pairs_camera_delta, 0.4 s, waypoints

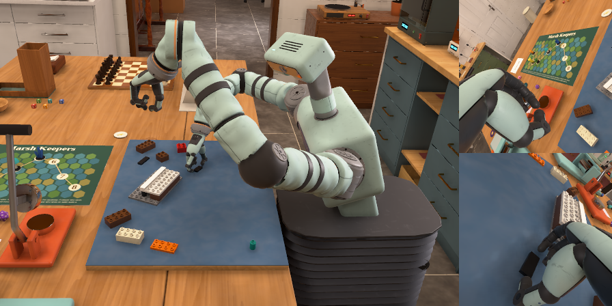R -105 53 1422, 7 90 44, -54 41 -74, 27, tips 13 12 91, 13 67 92, 6 37 63. L -184 -93 971, -3 87 50, 91 23 -34, 0, tips 15 -30 90, 15 -48 92, 5 -37 62. Base. Camera 775, 3 -87 -50

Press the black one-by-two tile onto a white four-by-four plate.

R: position x=+0 y=+7 z=+4 rotation rx=-0.4 ry=+0.1 rz=-0.2 grip=-1 thumb thumb_x=-1 thumb_y=-1 thumb_z=+0 index index_x=+0 index_y=+0 index_z=+0 middle middle_x=+0 middle_y=+0 middle_z=+0 | L: position x=+0 y=+0 z=+0 rotation rx=-0.2 ry=+0.4 rz=+0.1 grip=+1 thumb thumb_x=+0 thumb_y=+0 thumb_z=+0 index index_x=+0 index_y=+0 index_z=-1 middle middle_x=+0 middle_y=+0 middle_z=+0 | base forward=+1 left=+0 turn_left=+0.0
